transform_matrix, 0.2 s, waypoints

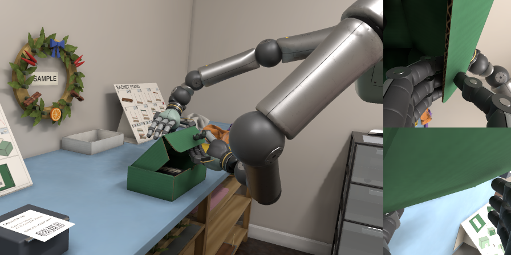R 686 -33 112, -4 74 -67, -24 65 72, 108, tips 0 -65 145, 23 61 147, 0 61 147, -23 61 147. L 549 -32 144, 87 -48 10, -12 -1 99, 4, tips 0 17 144, 23 -4 144, 0 -5 145, -23 -8 147. Base. Camera 154 953 391, 38 -91 -18, -91 -40 8
right matrix: -0.969 -0.243 -0.041 0.686 -0.193 0.645 0.739 -0.033 -0.154 0.724 -0.672 0.112; gripper: 0.108; thumb: 0.000 -0.065 0.145; index: 0.023 0.061 0.147; middle: 0.000 0.061 0.147; ring: -0.023 0.061 0.147
left matrix: 0.474 -0.116 0.873 0.549 0.878 -0.006 -0.478 -0.032 0.061 0.993 0.099 0.144; gripper: 0.004; thumb: 0.000 0.017 0.144; index: 0.023 -0.004 0.144; middle: 0.000 -0.005 0.145; ring: -0.023 -0.008 0.147
base: 0.000 0.000 0.000

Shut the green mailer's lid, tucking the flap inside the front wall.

right matrix: -0.969 -0.245 -0.039 0.682 -0.193 0.644 0.740 -0.031 -0.156 0.724 -0.671 0.112; gripper: 0.109; thumb: 0.000 -0.064 0.146; index: 0.023 0.063 0.147; middle: 0.000 0.063 0.147; ring: -0.023 0.063 0.147
left matrix: 0.478 0.122 0.870 0.545 0.876 -0.002 -0.482 -0.033 -0.057 0.993 -0.108 0.140; gripper: 0.016; thumb: 0.000 0.020 0.144; index: 0.023 -0.013 0.146; middle: 0.000 -0.014 0.146; ring: -0.023 -0.015 0.146
